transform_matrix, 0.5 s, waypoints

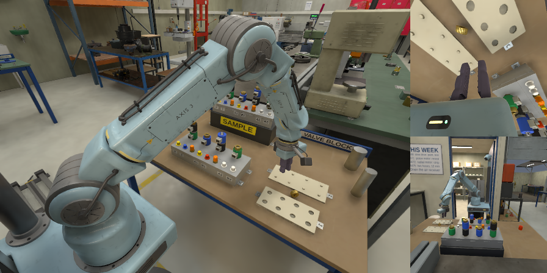R 557 -275 112, -8 -14 -99, -90 44 1, 16. Base. Camera -3 -343 572, 67 50 -55, 60 -80 0
matrix: -0.435 -0.897 -0.081 0.557 -0.886 0.443 -0.137 -0.275 0.159 0.012 -0.987 0.112; gripper: 0.016
base: 0.000 0.000 0.000

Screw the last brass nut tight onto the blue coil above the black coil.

matrix: -0.518 -0.633 -0.575 0.560 -0.432 0.774 -0.463 -0.312 0.738 0.008 -0.675 0.072; gripper: 0.036
